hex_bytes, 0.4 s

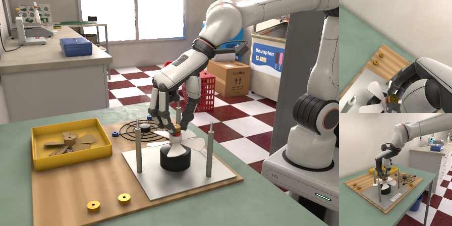R 20 320 714, 0 100 0, -93 0 -36, 15, tips 21 49 176, 34 84 178, 8 86 178, -14 59 81, -31 59 73. Base. Camera 1272, 0 37 93, 100 0 0

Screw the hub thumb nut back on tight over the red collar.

7FE80D8007FA808D48FEE7FF7CA81480581380480380D8077F58127FA7F88027F3800800800
